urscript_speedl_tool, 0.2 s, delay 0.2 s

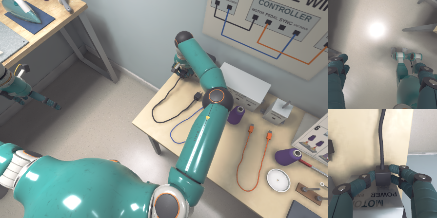R 56 752 555, 3 100 6, -82 -2 58, 22, tips 0 -19 145, 12 20 146, -12 20 146. L -494 560 302, 0 100 0, 97 0 -24, 126, tips 0 75 145, 12 -74 147, -12 -74 147. Base. Camera 807, -5 90 43, 100 6 0

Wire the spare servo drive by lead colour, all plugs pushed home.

speedl(in_tool([-0.032, -0.002, 0.002, 0.00, 0.00, 0.00]), a=5) # right
rq_move(241) # right
set_thumb([0.000, 0.000, 0.000]) # right
set_index([0.000, 0.000, 0.000]) # right
set_middle([0.000, 0.000, 0.000]) # right
speedl(in_tool([0.000, 0.000, 0.000, 0.00, 0.00, 0.00]), a=5) # left
rq_move(0) # left
set_thumb([0.000, 0.000, 0.000]) # left
set_index([0.000, 0.000, 0.000]) # left
set_middle([0.000, 0.000, 0.000]) # left
set_base([0.000, 0.000, 0.00])
